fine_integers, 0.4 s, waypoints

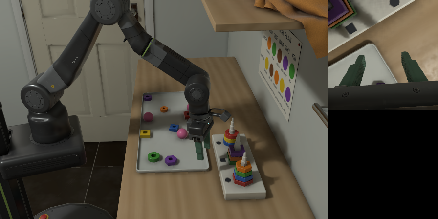R 548 -352 906, 9 -8 -99, -66 -75 0, 60. Base. Camera 154 -1232 1619, 25 83 -50, 95 -30 -3
54806,-35155,90569,28957,-10921,1676,5990,0,0,0

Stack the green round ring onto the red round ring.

43398,-23524,87523,30098,-8810,227,5690,-2,-3,0
